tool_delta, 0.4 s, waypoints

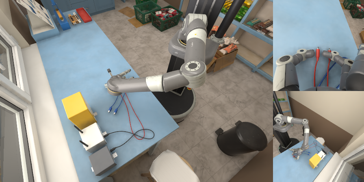R -159 795 614, -16 71 69, 91 -17 38, 22, tips 0 -23 158, 30 125 157, 0 21 160, -30 124 157. Camera 1561, 0 84 55, 100 0 0

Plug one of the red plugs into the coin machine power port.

R501478499500500500501t500501500i500500500m500499499r500500500
